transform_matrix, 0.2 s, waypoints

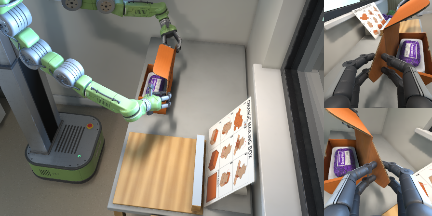R 707 -186 965, 48 77 -42, 88 -40 26, 6, tips 18 -9 147, 18 13 147, -18 13 147, -18 -12 147. L 714 168 966, 43 -80 -42, -90 -36 -23, 11, tips 19 14 146, 18 -13 147, -18 -11 146, -18 15 146. Base. Camera 822 -1252 2104, -8 66 -75, 99 14 1
right matrix: -0.034 0.878 0.478 0.707 0.492 -0.401 0.772 -0.186 0.870 0.261 -0.419 0.965; gripper: 0.006; thumb: 0.018 -0.009 0.147; index: 0.018 0.013 0.147; middle: -0.018 0.013 0.147; ring: -0.018 -0.012 0.147
left matrix: -0.035 -0.901 0.432 0.714 -0.479 -0.365 -0.799 0.168 0.877 -0.235 -0.419 0.966; gripper: 0.011; thumb: 0.019 0.014 0.146; index: 0.018 -0.013 0.147; middle: -0.018 -0.011 0.146; ring: -0.018 0.015 0.146
base: 0.000 0.000 0.000

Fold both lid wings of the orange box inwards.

right matrix: -0.034 0.878 0.478 0.707 0.492 -0.401 0.773 -0.186 0.870 0.261 -0.418 0.965; gripper: 0.000; thumb: 0.018 -0.006 0.146; index: 0.018 0.009 0.147; middle: -0.018 0.010 0.147; ring: -0.018 -0.007 0.147
left matrix: -0.033 -0.901 0.432 0.714 -0.479 -0.365 -0.798 0.168 0.877 -0.234 -0.419 0.965; gripper: 0.003; thumb: 0.019 0.010 0.146; index: 0.018 -0.008 0.147; middle: -0.018 -0.007 0.146; ring: -0.018 0.011 0.146
